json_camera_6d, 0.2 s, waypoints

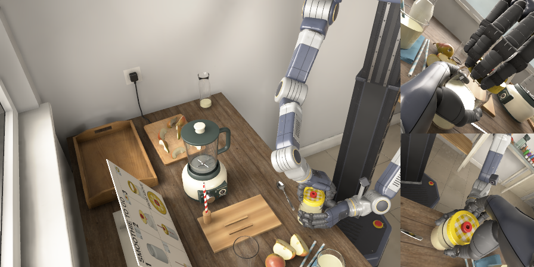R 369 202 1180, 8 77 64, 98 -18 10, 67, tips 15 8 124, 21 89 125, 4 89 125, -12 84 121, -27 82 111. L 360 250 1232, -85 -13 52, 50 -53 68, 56, tips 19 -11 124, 20 -83 124, 4 -82 125, -12 -85 122, -28 -91 109. Base. Camera 1067, -7 -77 -64
{"right": {"position": [0.369, 0.202, 1.180], "rotation": [-0.196, -0.614, 0.764, 0.978, -0.182, 0.105], "gripper": 0.067, "thumb": [0.015, 0.008, 0.124], "index": [0.021, 0.089, 0.125], "middle": [0.004, 0.089, 0.125], "ring": [-0.012, 0.084, 0.121], "little": [-0.027, 0.082, 0.111]}, "left": {"position": [0.360, 0.250, 1.232], "rotation": [-0.182, -0.837, -0.515, 0.502, -0.530, 0.684], "gripper": 0.056, "thumb": [0.019, -0.011, 0.124], "index": [0.020, -0.083, 0.124], "middle": [0.004, -0.082, 0.125], "ring": [-0.012, -0.085, 0.122], "little": [-0.028, -0.091, 0.109]}, "base": [0.000, 0.000, 0.000]}

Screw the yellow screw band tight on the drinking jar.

{"right": {"position": [0.370, 0.203, 1.180], "rotation": [-0.076, -0.633, 0.771, 0.994, -0.106, 0.010], "gripper": 0.052, "thumb": [0.018, 0.051, 0.114], "index": [0.020, 0.063, 0.123], "middle": [0.004, 0.076, 0.124], "ring": [-0.012, 0.083, 0.121], "little": [-0.027, 0.085, 0.109]}, "left": {"position": [0.360, 0.250, 1.232], "rotation": [-0.184, -0.837, -0.515, 0.502, -0.531, 0.683], "gripper": 0.042, "thumb": [0.019, -0.056, 0.111], "index": [0.020, -0.060, 0.122], "middle": [0.004, -0.068, 0.122], "ring": [-0.012, -0.080, 0.121], "little": [-0.027, -0.088, 0.109]}, "base": [0.000, 0.000, 0.000]}
